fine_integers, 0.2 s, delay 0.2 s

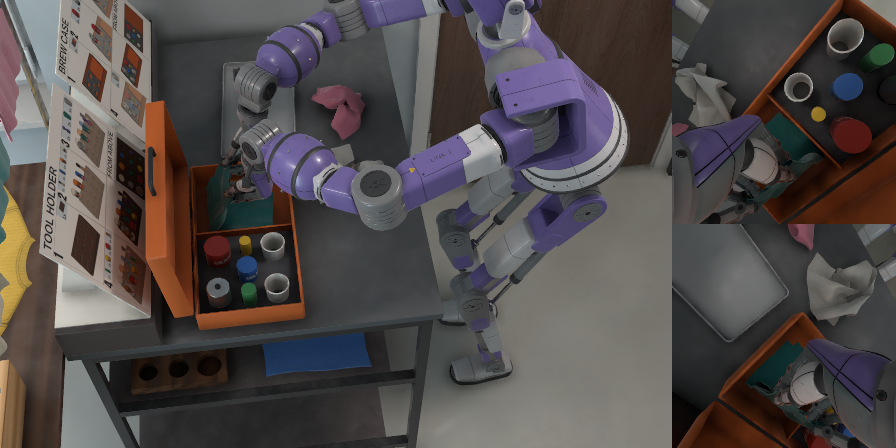R 635 -43 900, 74 23 -63, -65 2 -76, 0, tips 14 39 126, 21 51 126, 4 49 126, -13 47 121. L 636 46 899, 74 -24 -63, 65 1 76, 0, tips 15 -39 126, 22 -52 126, 3 -51 126, -12 -47 122. Base. Camera 543 1305 2507, -6 -58 -81, -99 12 -2
63545,-4253,89981,-17066,15602,-5534,0,1425,3937,12608,2080,5072,12573,358,4907,12634,-1252,4688,12116,63553,4650,89915,17148,15467,5469,0,1488,-3918,12558,2180,-5219,12622,344,-5063,12555,-1227,-4671,12184,0,0,0

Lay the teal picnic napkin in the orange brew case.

60442,-4235,87597,-17575,16294,-4973,0,1667,6159,11843,1965,3813,12092,470,4246,12255,-1247,4755,12199,60434,4660,87545,17643,16239,4946,0,1612,-5921,11812,1952,-3938,12123,450,-4572,12251,-1227,-4668,12185,-22,15,0
